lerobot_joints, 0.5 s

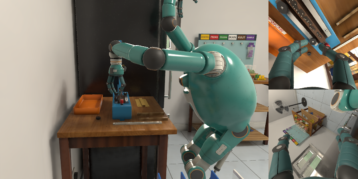R joints 160 -4 41 79 2 115 26, 119 -243 624, -49 -50 -71, 70 26 -66, 126, tips 0 -75 146, 12 74 147, -12 74 147. L joints 108 61 -66 91 -85 98 -158, 551 176 131, 0 0 -100, -83 55 0, 29, tips 0 24 145, 12 -22 147, -12 -23 147. Torso joints 393. Base. Camera 386 1253 381, 6 -97 -21, -100 -7 1
{"right_j1.pos": 160.0, "right_j2.pos": -4.1, "right_j3.pos": 41.5, "right_j4.pos": 78.9, "right_j5.pos": 2.3, "right_j6.pos": 115.0, "right_j7.pos": 25.6, "right_grip.pos": 100, "right_thumb_x.pos": 0.0, "right_thumb_y.pos": -74.9, "right_thumb_z.pos": 145.6, "right_index_x.pos": 11.5, "right_index_y.pos": 73.6, "right_index_z.pos": 146.7, "right_middle_x.pos": -11.5, "right_middle_y.pos": 73.6, "right_middle_z.pos": 146.7, "left_j1.pos": 108.0, "left_j2.pos": 60.6, "left_j3.pos": -65.5, "left_j4.pos": 91.2, "left_j5.pos": -85.2, "left_j6.pos": 97.6, "left_j7.pos": -158.2, "left_grip.pos": 23, "left_thumb_x.pos": 0.0, "left_thumb_y.pos": 23.6, "left_thumb_z.pos": 145.4, "left_index_x.pos": 11.5, "left_index_y.pos": -22.2, "left_index_z.pos": 146.7, "left_middle_x.pos": -11.5, "left_middle_y.pos": -23.0, "left_middle_z.pos": 146.6, "t1.pos": 392.6, "forward.pos": 0.0, "left.pos": 0.0, "turn_left.pos": 0.0}

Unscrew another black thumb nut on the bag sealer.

{"right_j1.pos": 160.0, "right_j2.pos": -4.1, "right_j3.pos": 41.5, "right_j4.pos": 78.9, "right_j5.pos": 2.3, "right_j6.pos": 115.0, "right_j7.pos": 25.6, "right_grip.pos": 100, "right_thumb_x.pos": 0.0, "right_thumb_y.pos": -74.9, "right_thumb_z.pos": 145.6, "right_index_x.pos": 11.5, "right_index_y.pos": 73.6, "right_index_z.pos": 146.7, "right_middle_x.pos": -11.5, "right_middle_y.pos": 73.6, "right_middle_z.pos": 146.8, "left_j1.pos": 104.9, "left_j2.pos": 60.0, "left_j3.pos": -66.3, "left_j4.pos": 91.9, "left_j5.pos": -87.3, "left_j6.pos": 95.0, "left_j7.pos": -167.5, "left_grip.pos": 14, "left_thumb_x.pos": 0.0, "left_thumb_y.pos": 17.3, "left_thumb_z.pos": 145.4, "left_index_x.pos": 11.5, "left_index_y.pos": -15.5, "left_index_z.pos": 146.8, "left_middle_x.pos": -11.5, "left_middle_y.pos": -16.7, "left_middle_z.pos": 146.6, "t1.pos": 392.7, "forward.pos": 0.0, "left.pos": 0.0, "turn_left.pos": 0.0}
